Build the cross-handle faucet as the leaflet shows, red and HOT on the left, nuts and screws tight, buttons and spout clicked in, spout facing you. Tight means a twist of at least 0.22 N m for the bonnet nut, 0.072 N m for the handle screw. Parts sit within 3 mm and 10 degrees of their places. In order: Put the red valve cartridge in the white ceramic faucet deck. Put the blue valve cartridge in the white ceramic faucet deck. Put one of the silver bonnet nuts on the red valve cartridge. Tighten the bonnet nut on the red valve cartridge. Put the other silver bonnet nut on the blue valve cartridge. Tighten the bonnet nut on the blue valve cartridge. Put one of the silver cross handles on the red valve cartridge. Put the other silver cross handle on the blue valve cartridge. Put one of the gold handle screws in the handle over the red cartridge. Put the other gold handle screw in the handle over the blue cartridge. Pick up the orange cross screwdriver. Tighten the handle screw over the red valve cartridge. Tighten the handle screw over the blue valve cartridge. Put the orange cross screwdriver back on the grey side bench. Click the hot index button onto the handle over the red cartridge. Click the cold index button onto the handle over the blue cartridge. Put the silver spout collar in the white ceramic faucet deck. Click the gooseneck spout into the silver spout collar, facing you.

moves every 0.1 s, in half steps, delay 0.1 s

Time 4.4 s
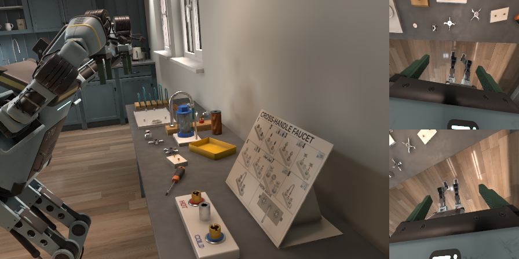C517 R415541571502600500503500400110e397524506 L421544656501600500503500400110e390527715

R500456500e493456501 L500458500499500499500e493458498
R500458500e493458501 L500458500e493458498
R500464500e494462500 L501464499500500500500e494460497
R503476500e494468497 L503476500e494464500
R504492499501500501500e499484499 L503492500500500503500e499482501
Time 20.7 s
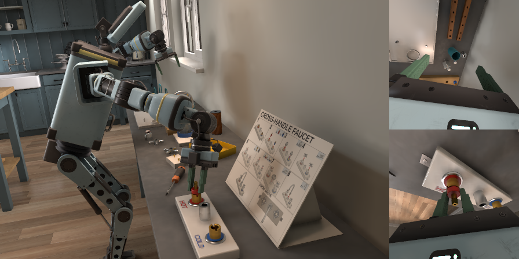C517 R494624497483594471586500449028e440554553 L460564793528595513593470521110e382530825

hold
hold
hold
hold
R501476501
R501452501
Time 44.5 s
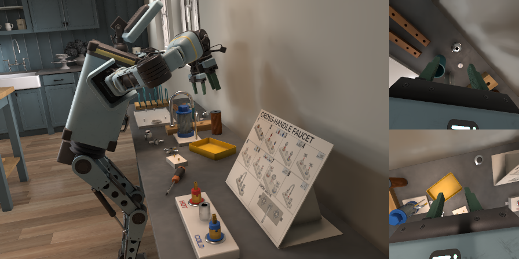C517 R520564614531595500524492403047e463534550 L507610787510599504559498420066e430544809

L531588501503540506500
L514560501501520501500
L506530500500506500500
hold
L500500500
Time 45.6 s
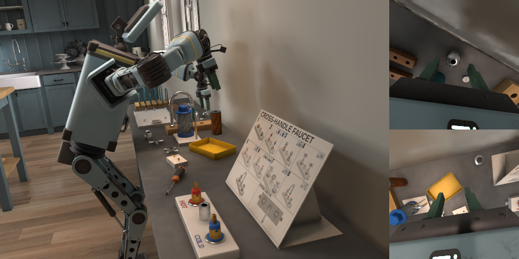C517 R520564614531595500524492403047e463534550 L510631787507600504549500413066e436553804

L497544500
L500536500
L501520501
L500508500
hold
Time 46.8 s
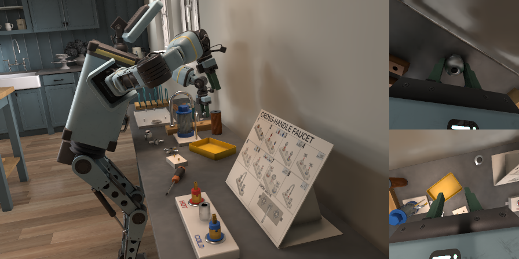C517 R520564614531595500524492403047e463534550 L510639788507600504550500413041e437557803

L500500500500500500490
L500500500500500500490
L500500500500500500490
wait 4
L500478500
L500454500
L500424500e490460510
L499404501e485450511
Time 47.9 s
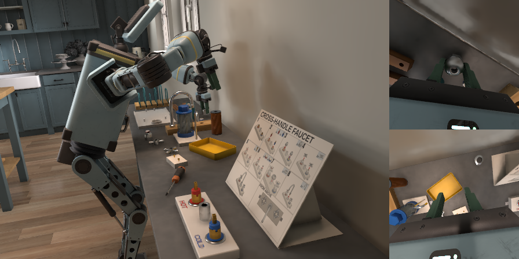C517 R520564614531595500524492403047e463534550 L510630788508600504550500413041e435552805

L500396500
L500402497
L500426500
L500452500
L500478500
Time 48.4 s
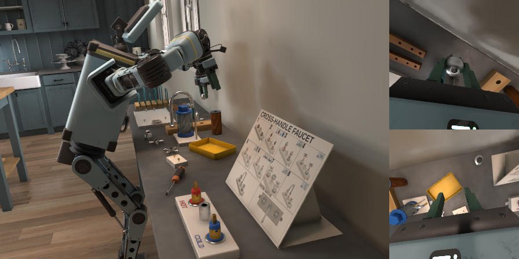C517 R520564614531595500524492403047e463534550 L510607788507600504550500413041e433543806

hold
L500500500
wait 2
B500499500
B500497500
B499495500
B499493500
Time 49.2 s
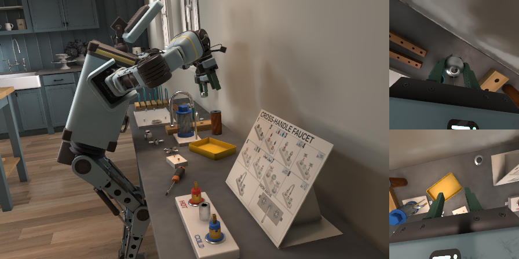C517 R520564613531595500524492403047e463534549 L510606787507600504550500413041e433543805

B499491500
B499489500
B499488500
B499486500
B499484500
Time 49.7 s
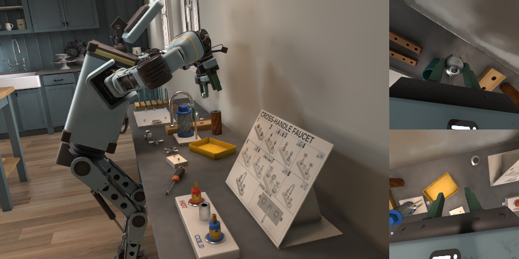C517 R521564606531595500524492403047e464534543 L511606780507600504550500413041e434543799

B499482500
B498480500
B498478500
B498477500
B498476501
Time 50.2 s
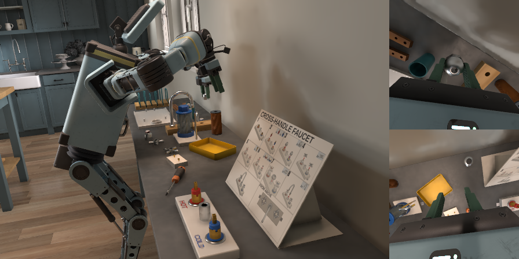C517 R522564595531595500524492403047e466534532 L513606769507600504550500413041e436543788

B498474501
B498472500
B497471500
B497470500
B497469500
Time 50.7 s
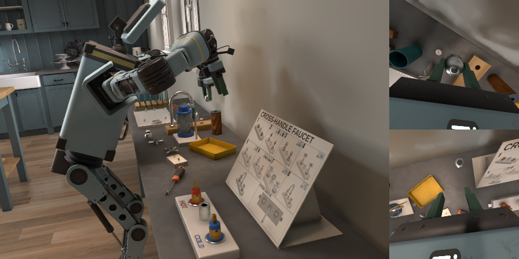C517 R525564580531595500524492403047e468534516 L515606754507600504550500413041e438543772

B497468500
B497466500
B497465500
B497464501
B497463501
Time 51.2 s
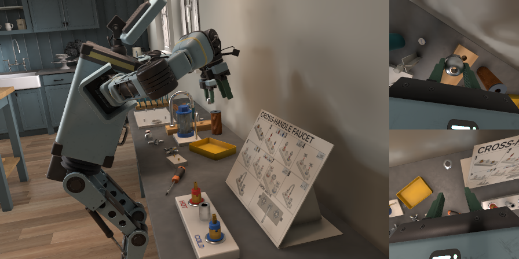C517 R527564561531595500524492403047e471534498 L517606735507600504550500413041e440543754

B497463500
B497462500
B497461500
B497461500
B496461500
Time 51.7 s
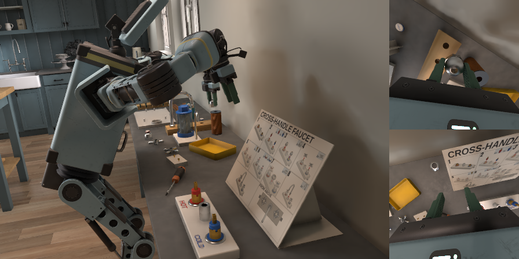C517 R531564540531595500524492403047e475534477 L520606714507600504550500413041e443543733

B496460501
B497460501
B497460500
B496460500
B496460500
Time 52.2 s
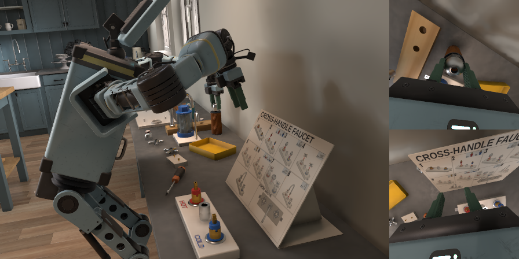C517 R534564518531595500524492403047e478534455 L524606692507600504550500413041e446543711

B497460500
B497461500
B497461501
B496461501
B496462500
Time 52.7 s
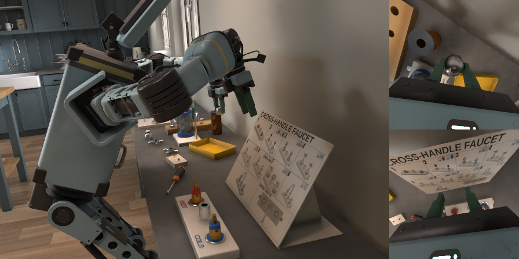C517 R537564497531595500525492403047e481534433 L527607671507600504550500414041e449543689

B497463500
B497463500
B497464500
B497465500
B497466500
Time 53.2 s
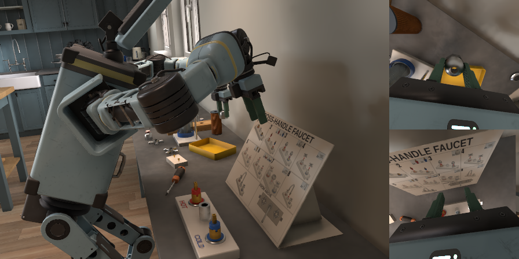C517 R540564477531595500525492403047e484534413 L529606651507600504550500414041e452543669

B497467500
B497468501
B498469501
B498471500
B497472500
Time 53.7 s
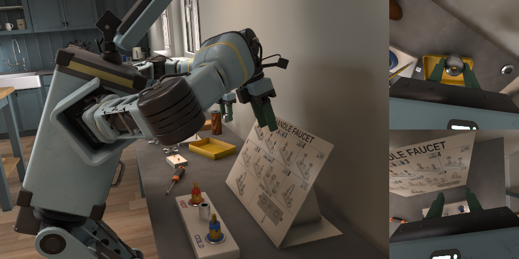C517 R543564460531595501525492403047e487534396 L532606634507600504550500414041e455543652

B497474500
B498475500
B498476500
B498478500
B498480500
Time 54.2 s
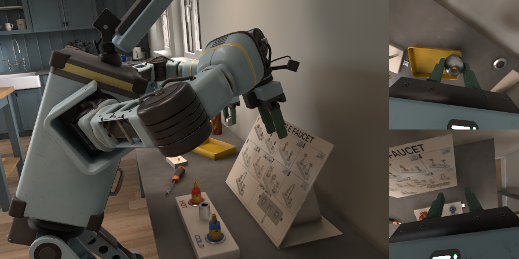C517 R545564446531595501525492403047e489534382 L534606620507600504550500414041e457543638

B499482500
B499484500
B499485500
B499487500
B499489500
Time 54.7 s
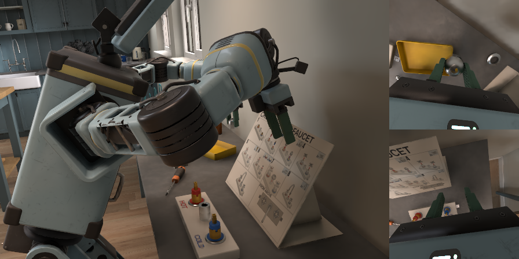C517 R546564437531595501525492403047e491534374 L535606611507600504550500414041e458543629

B499491500
B499493501
B499495501
B500497500
hold
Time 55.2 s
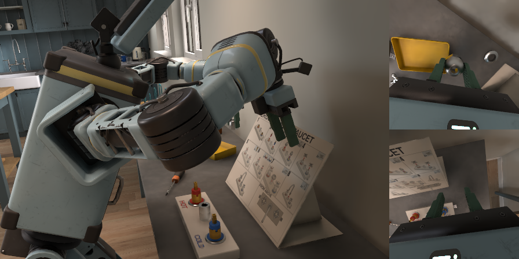C517 R547564434531595501525492403047e491534370 L536606608507600504550500414041e458543626

hold
hold
hold
hold
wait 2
L495498486497480500500
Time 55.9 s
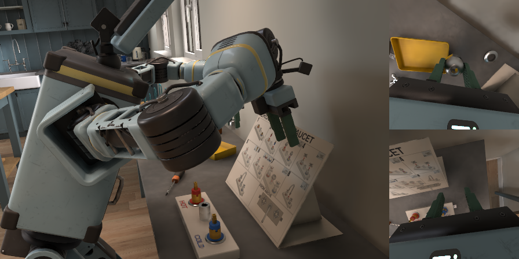C517 R547564434531595501525492403047e491534370 L536606608507600504550500414041e458543626

L487496466496458498500
L480494443494440500500
L473494427493424501500
L469494417493416501500
L467494411493416501500e512484489
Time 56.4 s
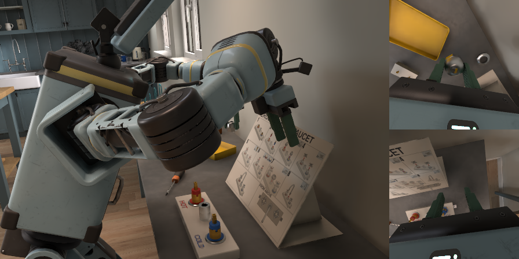C517 R547564434531595501525492403047e491534370 L531605594506600503587497450041e459541625

L465494410493418501500e515482486
L467494408493418501500e519484482
L468494410494418503500
L467494408494420503500
L465496407494420503500
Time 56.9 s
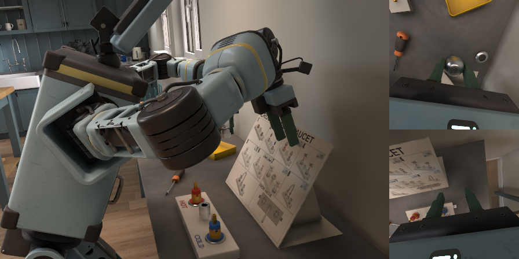C517 R547564434531595500525492403047e491534370 L521604569503600500597497526041e465537620

L465494404496420504500e534482466
L464496402496418504500
L464496402498416504500e539476451
L466492401498416504500e540464441
L463500401497416506500e539472436
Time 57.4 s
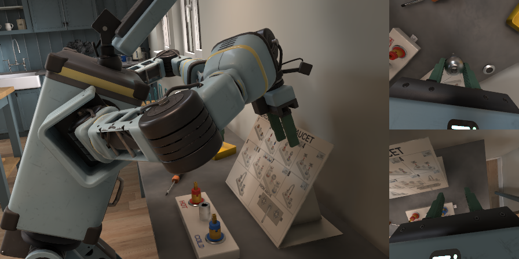C517 R547564434531595501525492403047e491534370 L512602542500600498551502586041e476531606

L463504401497414506500e534460428
L464500400498412504500e531450416
L461506399500410506500e532468413
L464506400498410507500e529478411
L465516407500410508500
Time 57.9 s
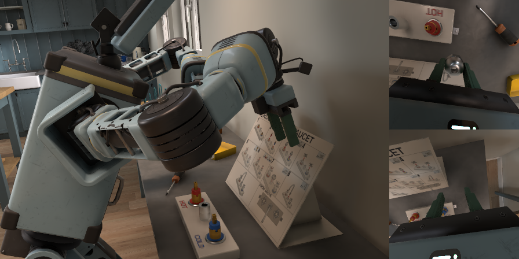C517 R547564434531595501525492403047e491534370 L501603514497600496471503596041e485522584

L468522415501414507500
L475528438500438506500
L489528464500468503500
L495520486499486501500
hold
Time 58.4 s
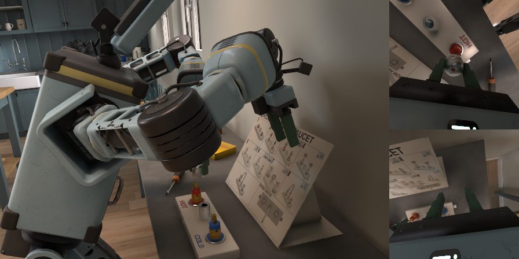C517 R547564434531595500525492403047e491534370 L495610497494600494424500565041e489522569

hold
hold
L489512497
L479526495501500499500
L483534497
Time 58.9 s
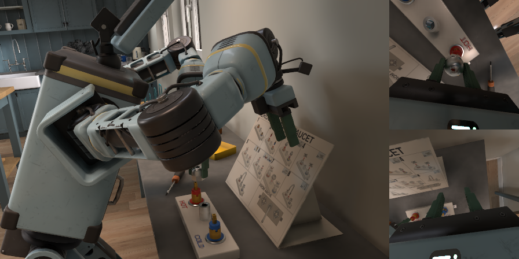C517 R547564434531595501525492403047e491534370 L493612497494600493423500564041e489523568

L494536500
L500538500
L501538501
L500530500
L500520500
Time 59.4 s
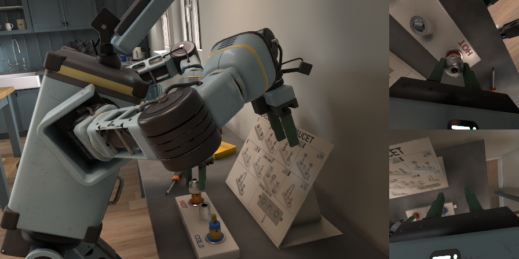C517 R547564434531595501525492403047e491534370 L492622497495600494423500564041e491528565

L500510500
hold
hold
L500510500
L501518499
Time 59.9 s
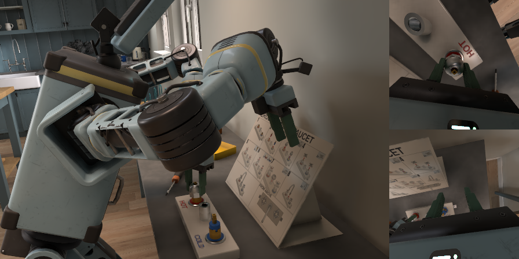C517 R547564434531595501525492403047e491534370 L492625497495600494423500564041e492529565

L501512499
hold
hold
L500504500500528500500
L500502500500558500500
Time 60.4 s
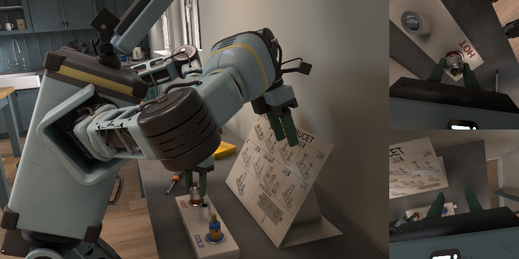C517 R547564434531595500525492403047e491534370 L492626497494600494429500570041e492531565

L500502500500584500500
L500502500500602500500e504518496
L500502500500608500500
L500502500500610500500
L500502500500612500500
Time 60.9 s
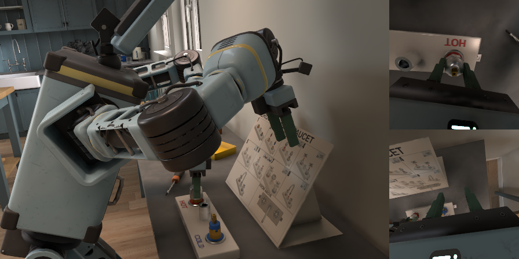C517 R547564434531595501525492403047e491534370 L492626497492600501513500599041e493535564

L501502501501612501500e502506487
L501502501501612501500
L501502501501612501500
L501502501500610500500
L501502501500610500500
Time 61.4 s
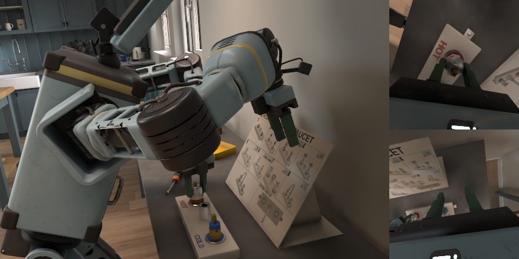C517 R547564434531595500525492403047e491534370 L492626497497600507593500537041e494537562

L501502501501610499500e500498494
L501502501501610499500
L501502501501610501500
L503502500503610500500e500498503
L503502500501610499500
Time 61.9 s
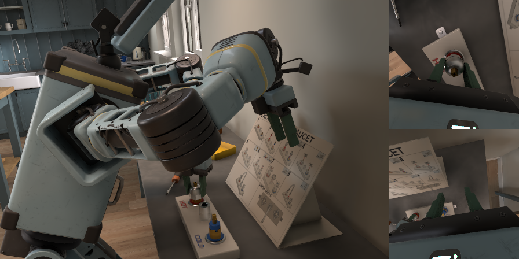C517 R547564434531595501525492403047e491534370 L492626497505600506578500438041e494537562

L503502500500610500500e498494510
L503502500501610501500
L503502500501610501500
L503502500501610501500e498496513
L503502500501610501500
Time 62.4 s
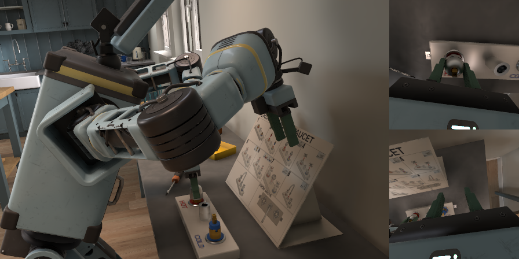C517 R547564434531595501525492403047e491534370 L492626497508600498485500401041e493536565

L503502500501608499500
L503502500501606499500
L501502499503604500500
L501502499503602500500e500500506
L501502499500588500500
